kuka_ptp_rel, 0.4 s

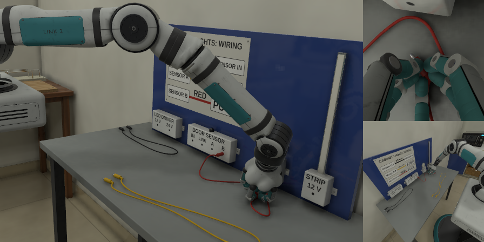R joints 41 76 56 -138 -54 -113, 674 -346 818, 38 39 -84, -59 -60 -54, 12, tips 0 -13 146, 13 -5 146, 10 9 146, -10 10 146, -13 -4 146. Torso joints 752. Base. Camera -113 -912 1301, 62 73 -29, 77 -64 5

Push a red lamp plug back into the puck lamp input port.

PTP_REL {A1 0.13, A2 0.04, A3 0.02, A4 0.00, A5 -0.02, A6 -0.14}
GRIP(0.0)
SET_thumb({thumb_x 0.0, thumb_y 8.3, thumb_z -3.4})
SET_index({index_x -10.6, index_y 4.0, index_z -4.7})
SET_middle({middle_x -5.6, middle_y -8.0, middle_z -4.8})
SET_ring({ring_x 6.1, ring_y -7.8, ring_z -5.0})
SET_little({little_x 9.5, little_y 3.2, little_z -5.3})
